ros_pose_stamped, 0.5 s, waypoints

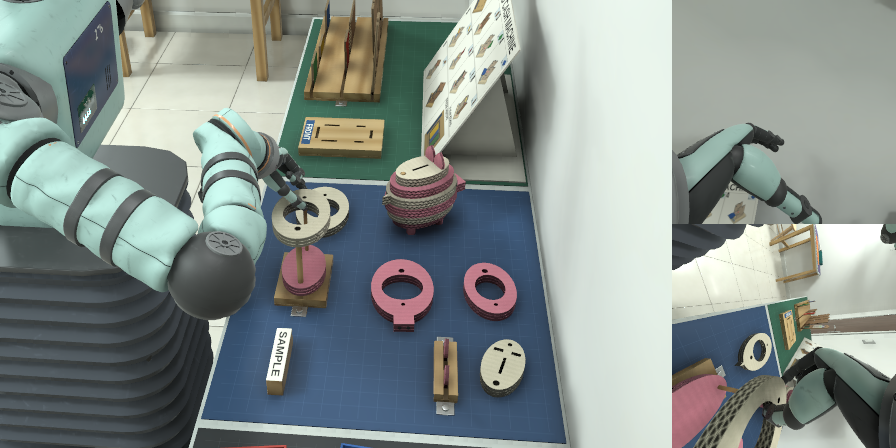R 364 39 138, 56 2 -83, -6 100 -1, 17, tips 13 18 104, 13 59 105, 5 37 57. L 459 308 516, 30 -85 -44, -95 -25 -17, 81, tips 13 10 103, 18 -89 104, 3 -89 105. Base. Camera 520 -980 877, -8 79 -61, 100 9 -2
right_pose: {position: {x: 0.3636, y: 0.0394, z: 0.1382}, orientation: {x: -0.029, y: 0.956, z: 0.003, w: 0.291}}
right_gripper: {position: 0.0171}
right_thumb: {thumb_x: 0.0128, thumb_y: 0.0185, thumb_z: 0.1043}
right_index: {index_x: 0.0132, index_y: 0.0594, index_z: 0.1053}
right_middle: {middle_x: 0.0050, middle_y: 0.0369, middle_z: 0.0572}
left_pose: {position: {x: 0.4592, y: 0.3081, z: 0.5164}, orientation: {x: 0.643, y: -0.553, z: 0.458, w: 0.266}}
left_gripper: {position: 0.0806}
left_thumb: {thumb_x: 0.0127, thumb_y: 0.0103, thumb_z: 0.1033}
left_index: {index_x: 0.0178, index_y: -0.0890, index_z: 0.1043}
left_middle: {middle_x: 0.0034, middle_y: -0.0895, middle_z: 0.1053}
base: {forward: 0.0000, left: 0.0000, turn_left: 0.000}

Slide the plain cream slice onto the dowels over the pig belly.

right_pose: {position: {x: 0.3639, y: 0.0391, z: 0.1315}, orientation: {x: -0.029, y: 0.956, z: 0.003, w: 0.291}}
right_gripper: {position: 0.0025}
right_thumb: {thumb_x: 0.0129, thumb_y: 0.0229, thumb_z: 0.1036}
right_index: {index_x: 0.0136, index_y: 0.0549, index_z: 0.1045}
right_middle: {middle_x: 0.0050, middle_y: 0.0369, middle_z: 0.0571}
left_pose: {position: {x: 0.4591, y: 0.3082, z: 0.5164}, orientation: {x: 0.643, y: -0.553, z: 0.458, w: 0.266}}
base: {forward: -0.0001, left: 0.0000, turn_left: 0.000}
